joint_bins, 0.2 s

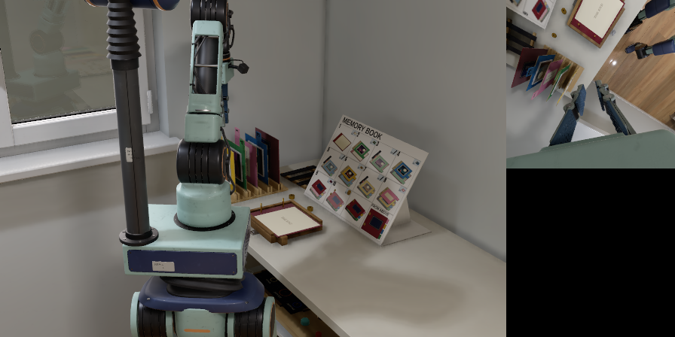R joints 2 25 6 86 -4 68 104, 554 19 312, 1 -2 -100, -99 16 -2, 26. Torso joints 399. Base. Camera -1437 -246 954, 92 8 -37, 8 -100 -1

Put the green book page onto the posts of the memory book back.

120 139 119 114 131 131 170 48 128 128 128 128
